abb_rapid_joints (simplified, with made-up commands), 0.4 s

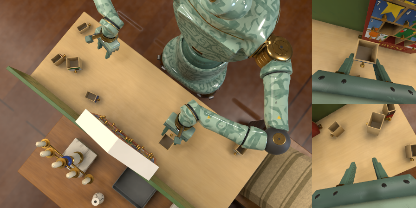R joints 103 77 -100 138 88 -93 107, 435 -322 122, 40 -9 -91, -24 -97 -1, 46. L joints 114 38 -105 118 87 -89 112, 554 141 174, 55 0 -83, 1 -100 1, 53. Torso joints 252. Base. Camera 569 84 1335, -8 -6 -100, -62 79 0
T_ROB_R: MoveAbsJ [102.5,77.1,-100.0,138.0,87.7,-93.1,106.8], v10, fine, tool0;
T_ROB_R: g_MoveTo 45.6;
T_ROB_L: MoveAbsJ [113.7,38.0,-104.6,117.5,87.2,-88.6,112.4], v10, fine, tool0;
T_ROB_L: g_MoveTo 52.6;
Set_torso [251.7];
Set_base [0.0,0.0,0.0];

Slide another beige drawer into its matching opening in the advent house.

T_ROB_R: MoveAbsJ [98.0,99.5,-99.0,134.3,86.2,-80.8,80.9], v400, fine, tool0;
T_ROB_L: MoveAbsJ [112.0,26.1,-103.3,106.5,88.5,-88.7,113.3], v200, fine, tool0;
T_ROB_L: g_MoveTo 42.7;
Set_base [-0.1,0.0,0.0];
